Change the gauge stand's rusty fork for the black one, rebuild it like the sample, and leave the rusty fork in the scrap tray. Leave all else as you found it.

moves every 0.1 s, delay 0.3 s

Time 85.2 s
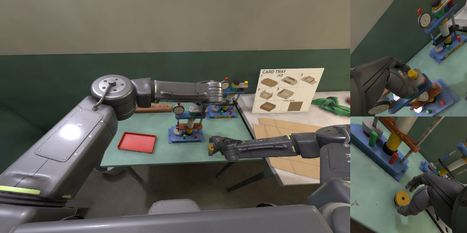C550 R556658327500600502497498600044t513510605i520568605m505567605r491534556l482532550e612569282 L533607353500600501503501400035t513485605i520438605m507438605r492467549l483467545e461551308 E497550

R500437507500500504500r500500501 L499490498
R500437514499499507500 L499489498
R500439520499499510500 L498488499r500499499l500499499
R500442528499499514500e509476487 L498482499
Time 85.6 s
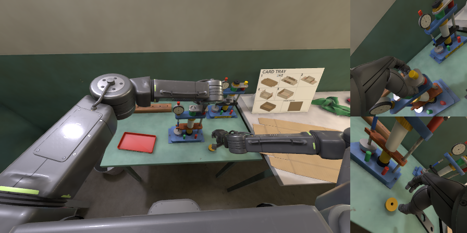C550 R556641328498600502497498600043t513512605i520567605m505567605r492534556l482533550e618561275 L533605353500600501503501400035t513485605i520438605m507438605r492466549l482466544e461550308 E497550

R501447535500500517500 L498475499
R501451541500500520500 L499466500500502500500
R499454543500500521500 L499460500500505500500e497475498
R489460539500500519500 L499456500500508500500t505462485m498520492r500499499e495469497
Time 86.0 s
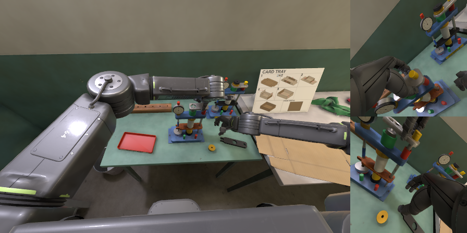C550 R556621337484599501496499600044t513511605i520567605m505567606r492534556l482533550e621553270 L533600353500600501503501400035t513485605i520438605m507438605r492465548l482465543e460548308 E497550

R478468531500500516500 L499453500500511499500e494468497
R468480519500500510500 L499452500500512499500e493470496
R466489508 L498451500500512500500e494470494
R471495501500500502500 L499451500500512500500e496471493
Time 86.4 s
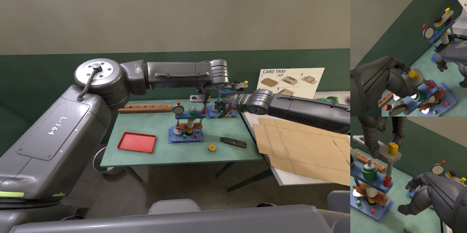C550 R553607351462593500496498600044t513511605i520567605m505567606r492534556l482533550e619549273 L533586353500600501495501400035t513485605i520438605m506438605r492465547l482465543e458538308 E497550

R480498498 L499452500500512500500e497474493
R489499498 L500454500500511500500e497474491
L499459500501510500500e498477492
L499468500501508499500e499483494
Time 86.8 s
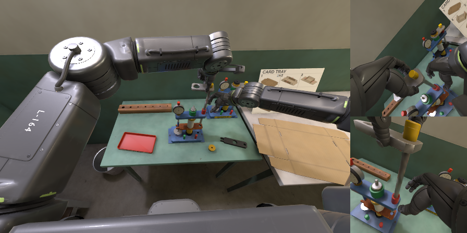C550 R543604353458591500496498600044t513511605i520567605m505567606r492534556l482533550e616548279 L533571354500600501481501402035t514485605i520438605m506438605r492465547l482465543e456528305 E497550

R498499498 L499478499500506499500
L498488499
L498493499
L499496498
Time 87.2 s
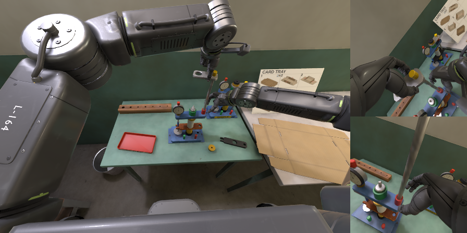C550 R542605353458591500496498600044t513511605i520567605m505567606r492534556l482533550e616548280 L533559354501600501470501405035t514485605i520438605m506438605r492465547l482465543e455522303 E497550

L499497498
hold
hold
R497502499t500504500i500497500m500497500
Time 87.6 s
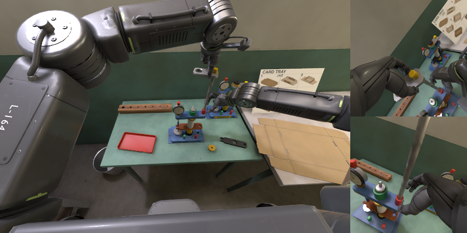C550 R542605353458591500496498600044t513511605i520567605m505567606r492534556l482533550e616548280 L533558354501600501470501405035t514485605i520438605m506438605r492465547l482465543e455522303 E497550

R495505499t500506500i500495500m500495500
R492511499i500495500m500495500
R490514499t500505500i500495500m500495500
R491514499t500505500i500494500m500494500
R492510499i500494500m500494500
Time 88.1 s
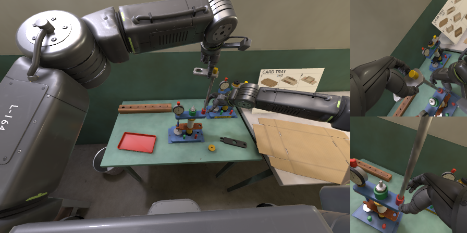C550 R541606353458591500496498600035t513515605i520563605m505563606r492534556l482533550e615549281 L533558354501600501470501405035t514485605i520438605m506438605r492465547l482465543e455522303 E497550

R495506499500501500500t500505500i500494500m500494500 Lt502462485r500499500
Rt499505500i500494500m500494500
Rt499505500i500494500m500494500
R499499498t500505500i500494500m500494500
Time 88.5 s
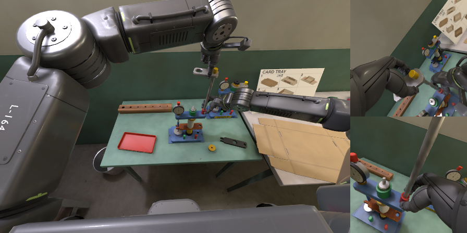C550 R538610353458591500497498600023t513521605i520556606m505556606r492534556l482533550e613551283 L533558354501600501470501405035t514485605i520438605m506438605r492464547l482465543e455522303 E497550

Rt500504499i499498499m500498499
Rt501511497i499496498m500497498r500500498l501500499
Rt502517494i499494497m500495496l501500498
Ri499493498m500493497r500500497
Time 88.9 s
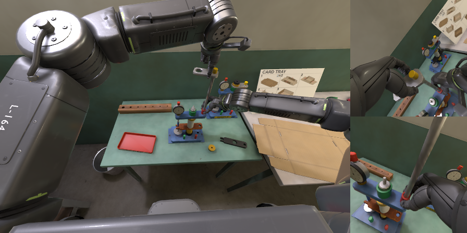C550 R538611353458591500497498600017t512522605i520552606m505552606r492534556l482533550e613551283 L533558354501600501470501405035t513485605i520438605m506438605r492464547l482465543e455522303 E497550

Rt501516495i498491497m499492497l500500498
Rr500500498l500500498
Rt501515496r500500498
Rr500500498l500500498
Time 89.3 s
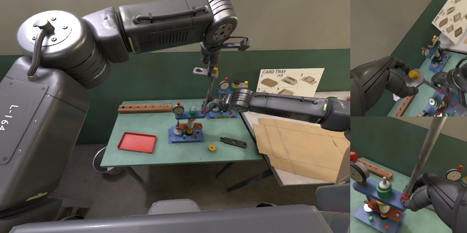C550 R538611353458591500497499600015t513525604i520552605m505552605r492534553l482533548e613551283 L533558354501600501470501405035t513485605i520438605m506438605r492464547l482465543e455522303 E497550

hold
Rr500500498l500501498
hold
hold
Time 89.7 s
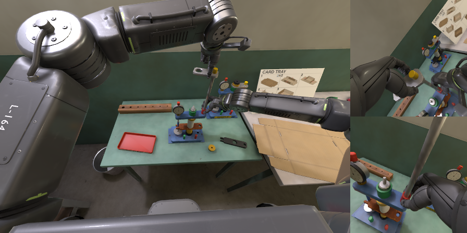C550 R538611353458591500497498600015t513525605i520552605m504551605r492533550l482534545e613551283 L533558354501600501470501405035t513485605i520438605m506438605r492464547l482465543e455522303 E497550

Rr500501498l500501498 L499497498
L499495498
L499491498501501500500
L499487498501502500500
Rt500516495r499501500 L498482498500503500500t505462485
L498477499500504500500e504490495
L499470499500505500500e505484491
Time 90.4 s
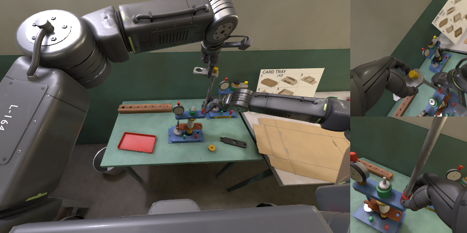C550 R538611353458591500497498600015t513525605i520552605m504551605r492534547l482535543e613551283 L534557354501600501469502405035t513485605i520438605m506438605r492464547l482465543e455521303 E497550

L499465499500506500500e507483490
R499495498r500501499 L497461501500506500500e507485491
R501491498 L494461504500507500500e508485491
R508489497501500499500 L490463510501506500500e508488492
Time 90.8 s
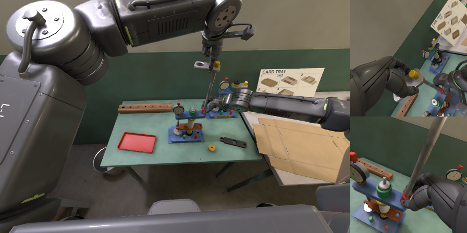C550 R538611353458591500497499600015t513525605i520552605m504551605r491535547l482535543e613551283 L534548354500600501464501407035t514485605i520438605m506438605r492464547l482465543e456516300 E497550

R518490494501500498500 L487467514501506499500e507493494
R532495490500500496500 L482473518500505499500
R542502488500500495500 L477479521500504500500
R543520488500500495500 L469488524500504500500
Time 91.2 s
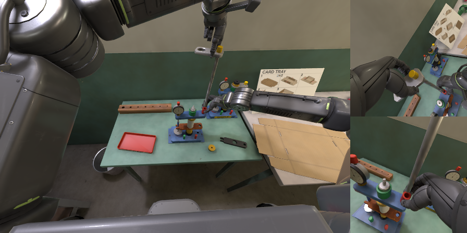C550 R540608353458591501497498600014t512525605i520552605m504551605r491536547l482535542e615550281 L532537357500600501458501409035t514485605i520438605m506438605r492464547l482465543e458512298 E497550

R536538490 L463496525
R522555493500500498500e501514498 L457503524500503500500
R509563496 L454508521500504500500
R502566498 L451512516500505500500
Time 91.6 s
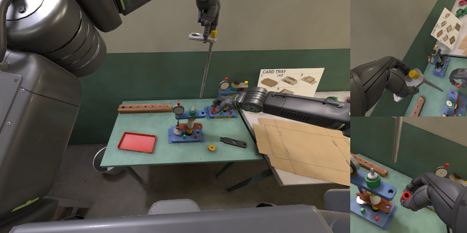C550 R553611350463593501497498600014t512525605i520552605m504551605r491536547l482535542e620551272 L524531365501600501453501412035t514485605i520438605m506438605r492464547l482465543e456513299 E497550

R499567498500500499500 L450515510500505500500t502462485
R499566498 L450517504500506500500e454512503
R499565498 L449518500500506501500e454513501
R499559498 L449520497500507501500e453514498
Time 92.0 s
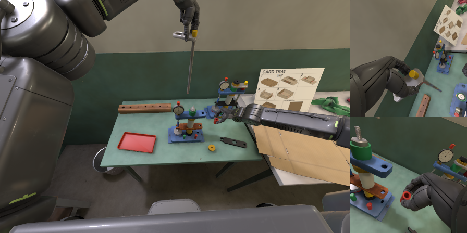C550 R558632349464593500497498600014t512525605i520552605m504551605r491536547l482535542e618559275 L509534372501600501449501414035t514485605i520438605m506438605r492464547l482465543e445517301 E497550

R499552498 L449520496499507501500e456516496
R499539499 L450520495499507500500e458517495
R499529499 L451519495499506500500e462518494
R500518499 L455518495499506500500e466517492
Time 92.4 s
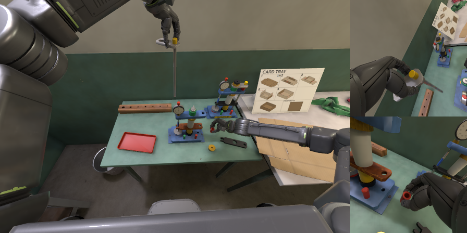C550 R558656348464593500497499600014t512525605i520552605m504551605r491536547l482535542e613571279 L490543373500600501441501419035t513485605i520438605m506438605r492464547l482465543e428522301 E497550

R499511499 L459516496500506500500e472515493
R500506499 L465513496500505500500
L471511497500504500500
L478508497
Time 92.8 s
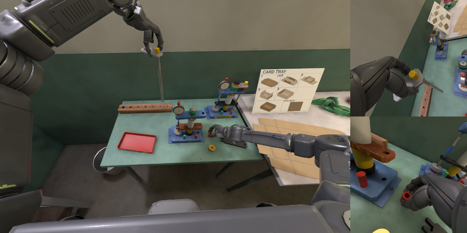C550 R558664348464593500497498600014t512525605i520552605m504551605r491536547l482535542e611577279 L477549373500600500436500423035t513485605i520438605m506438605r492464547l482465543e415527299 E497550

L484506497499502500500
L489502498
L493500498
hold
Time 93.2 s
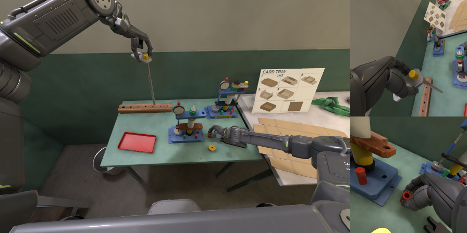C550 R558666349464593501497498600014t512525605i520552605m504551605r491536547l482535542e611578279 L467553372500600500433500426035t513485605i520438605m506438605r492464547l482465543e409531297 E497550

hold
hold
hold
hold
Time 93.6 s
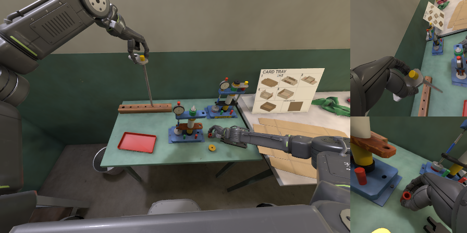C550 R558666349464593501497498600014t512525605i520552605m504551605r491536547l482535542e611578279 L465554372500600499432500426035t513485605i520438605m506438605r492464547l482465543e409531296 E497550

L500498498
hold
hold
L500498497
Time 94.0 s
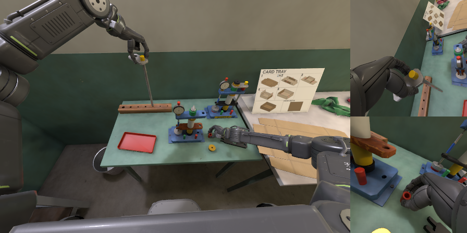C550 R558666349464593501497498600014t512525605i520552605m504551605r491536547l482535542e611578279 L465554372500600499432500426035t513485605i520438605m506438605r492464547l482465543e409531296 E497550

Rt499514496i499494499 L500498497500501500500
Rt499504500i500505502m501500500r500499502l500499501
Rt499488502i501518503m501513502r500495520l502494510
Rt500473501i500527501m500525502r498513548l502499532
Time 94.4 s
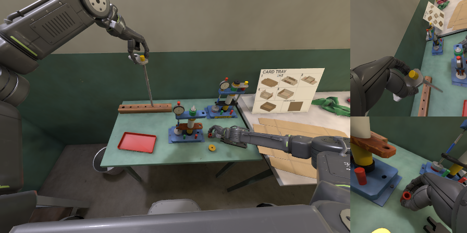C550 R558666349464593501497498600014t512525605i520552605m504551605r491536547l482535542e611578279 L465554372500600499432500426035t513485605i520438605m506438605r492464547l482465543e409531296 E497550

Rt501467498i498525498m498534499r497546552l498524546
Ri497519496r498558532l490554533
Rt501488497i498511497l493549512
Rl498531494
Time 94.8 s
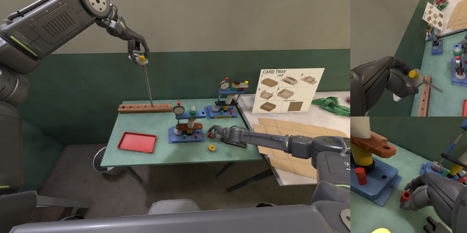C550 R558666349464593501497498600053t511507607i520575608m505570608r491536584l486530566e611578279 L465554372500600499432500427035t513485605i520438605m506438605r492464547l482465543e409531296 E497550

Rr500506498l501512495
Rr500503499
hold
Lt505462485i498519495m498519493
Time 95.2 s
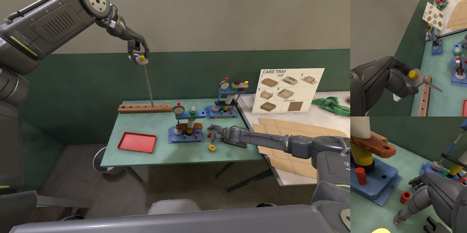C550 R558666349464593501497498600081t513490603i518589604m503589605r489588603l476583588e611578279 L465554372500600499432500427035t513485605i520438605m506438605r492464547l482465543e409531296 E497550

R500498499t500505501i500495501m500495500r500495500l500497502
R500493498t500510501i500490501m500490500r500489500l500493504
R500484498t500513501i500487501m500488500r500488500l500492504
R499473498t500506500i500496500m500494500r500495500l500492503
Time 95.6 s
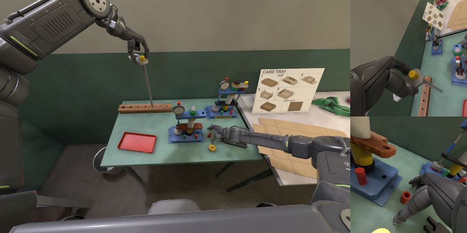C550 R558666349464593501497498600081t513490603i518589604m503589605r489590602l477587586e611578279 L465554372500600499432500427035t514485605i520438605m504438605r492464547l482465543e409531296 E497550

R499460499t500505500i500496500m500495500r500495500l500496502 Lt501462485i499521494
R499448498t500504500i500499500m500499500l500498501
R500438498t500502500i500500499m500499500r500499500e513458497
R499433498t500503500i500499500m500499500r500499500
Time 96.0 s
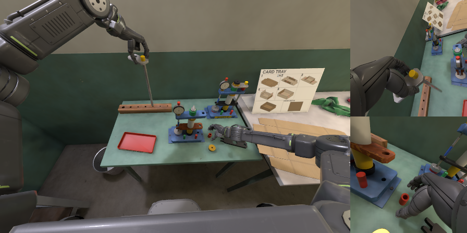C550 R558660348465594501497498600064t513501604i518577606m503578605r489578602l477577591e613573278 L465554372500600499432500427035t515485605i519437605m504438605r492464547l482465543e409531296 E497550

R499431498t499500500m500498500
R499430498t500499500
R496430498t500499500i500499500
R492430499
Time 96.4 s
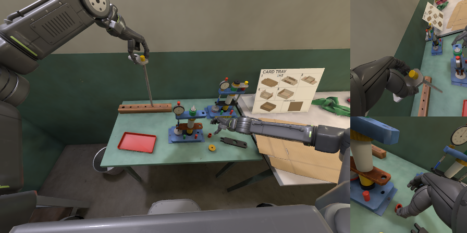C550 R558639349465594501497498600058t513505604i518576605m503576605r489576602l477577591e618559275 L465554372500600499432500427035t513485605i520438605m504438605r492464547l482465543e409531296 E497550

R481435501499499499500e498476503
R466444503498499497500e489476519
R451459504498500495500e479478535
R439476505498500494500e468482547
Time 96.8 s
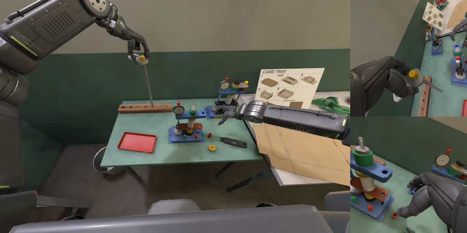C550 R557616349465594501497498600058t513504604i517574605m503574605r490575602l477577591e621551271 L465554372500600499432500427035t513485605i520438605m504438605r492464547l482465543e409531297 E497550

R434491506498500493500e459487553 Lt501463485i498520494m501519493
R433502506498500494500e452492554
R439510504498500495500e451496548
R450516502499500497500e457504538
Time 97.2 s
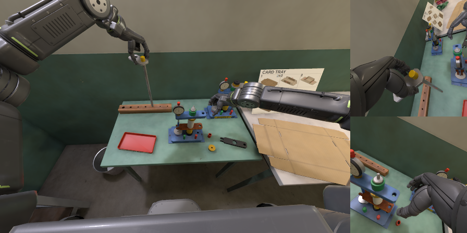C550 R541604351470595498497501600058t513504604i517574605m503574605r490575602l477577591e612544285 L465554372500600499432500427035t513485605i520438605m504438605r492464547l482465543e409532297 E497550

R464518500 L500498498
R478516499 Lt506462485
R488511498
R495506498500500500500
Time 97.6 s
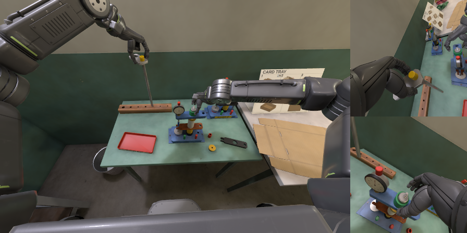C550 R521607352476597496497503600058t513504604i517574605m503574605r490575602l477577591e598544299 L465554372500600499432500427035t510485604i521439605m506437606r492464547l482465543e409531296 E497550

R498502498
hold
Lt507462485m499520492
hold
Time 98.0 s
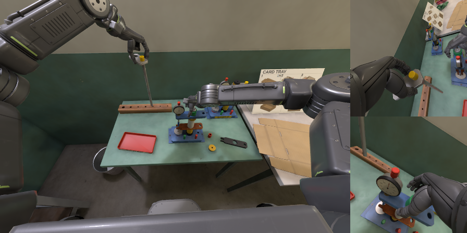C550 R517611352476597496497503600058t513504604i517574605m503574605r490575602l477577591e595546301 L465554372500600499432500427035t510485604i521439605m506437606r492464547l482465543e409531296 E497550

hold
hold
hold
hold
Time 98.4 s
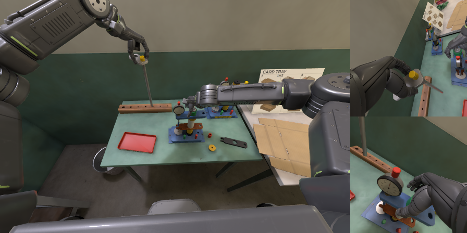C550 R517611352476597496497504600058t513504604i517574605m503574605r490575602l477577591e595546301 L465554372500600499432500427035t512485605i521439605m507438605r492464547l482465543e409531296 E497550

R501500498
hold
hold
hold
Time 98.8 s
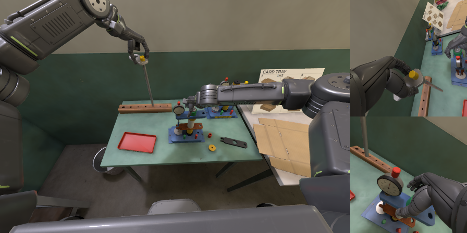C550 R517611352476597496497504600058t513504604i517574605m503574605r490575602l477577591e595546301 L465554372500600499432500427035t513486605i521439605m507438605r492464547l482465543e409531296 E497550

hold
hold
Lt506462484
hold
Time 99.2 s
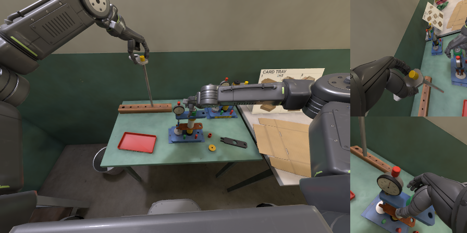C550 R517611352476597496497504600058t513504604i517574605m503574605r490575602l477577591e595546301 L465554372500600499432500427035t513486605i521439605m507438605r492464547l482465543e409531296 E497550

hold
hold
hold
hold
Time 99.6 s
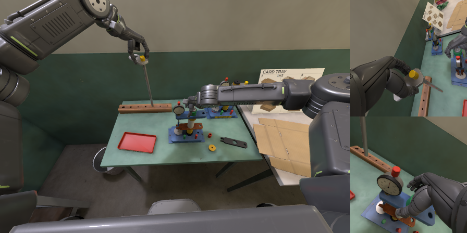C550 R517611352476597496497504600058t513504604i517574605m503574605r490575602l477577591e595546301 L465554372500600499432500427035t515485604i521438605m507438605r492464547l482465543e409531296 E497550

hold
hold
hold
hold
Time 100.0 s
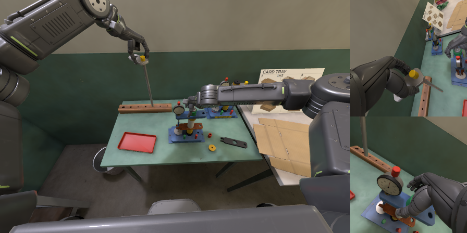C550 R517611352476597496497504600058t513504604i517574605m503574605r490575602l477577591e595546301 L465554372500600499432500427035t515485604i521438605m507438605r492464547l482465543e409531296 E497550

hold
hold
R500501499t500503500i500498500m500497500r500497500l500497501 Lt503462485m498519492
R500504499t500505500i500495500m500495500r500495500l500495501
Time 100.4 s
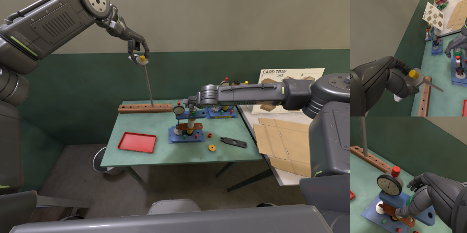C550 R517611352476597496497504600058t513504604i517574605m503574605r490575602l477577591e595546301 L465554372500600499432500427035t515485604i521438605m507438605r492464547l482465543e409531296 E497550

R501509499500499500500t500505500m500495500r500495500l500495500
R501513498500498500500t500505500i500495500m500495500r500495500l500497500
R501513498t500504500i500495500m500495500r500495500l500497499
R500510498t500504500i500495500m500495500r500495500l500496500
